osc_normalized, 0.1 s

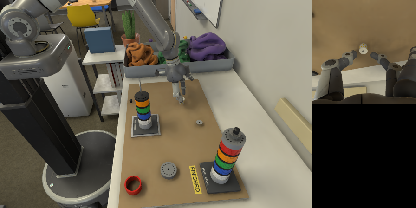R 690 -82 62, 24 -11 -96, 41 91 -1, 39, tips 0 -32 176, 30 125 157, 0 30 178, -30 125 157. Base. Camera 520 -766 626, 4 75 -67, 99 -10 -5

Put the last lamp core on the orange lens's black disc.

[0.000, -0.001, -0.037, 0.000, 0.000, 0.000, 0.57, 0.000, 0.013, -0.003, 0.000, 0.000, 0.000, 0.000, -0.014, -0.003, 0.000, 0.000, 0.000, 0.000, 0.000, 0.000]
